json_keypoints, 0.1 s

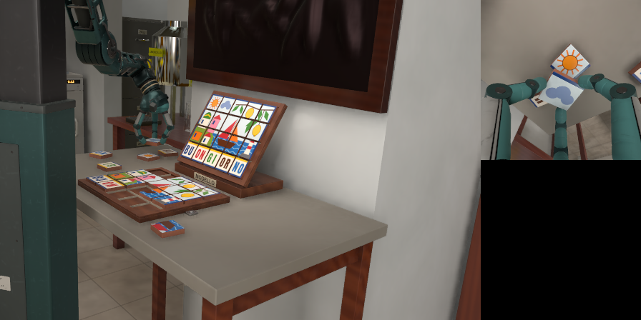R 487 -66 863, 2 -1 -100, 18 98 0, 54, tips 0 -32 151, 32 19 152, -32 18 152. Base. Camera -957 -653 1195, 95 19 -24, 21 -97 6
{"arm": {"points": [485.1, -64.8, 982.5, 480.6, -102.1, 862.6, 493.6, -29.1, 862.4], "thumb": [0.0, -32.1, 151.3], "index": [32.1, 18.5, 151.8], "middle": [-32.0, 18.5, 152.2]}, "base": [0.0, 0.0, 0.000]}

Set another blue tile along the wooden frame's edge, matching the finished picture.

{"arm": {"points": [459.3, -73.3, 984.3, 453.0, -100.7, 863.8, 479.2, -47.1, 865.1], "thumb": [0.0, -26.1, 149.4], "index": [19.5, 11.4, 148.3], "middle": [-19.4, 11.3, 148.6]}}
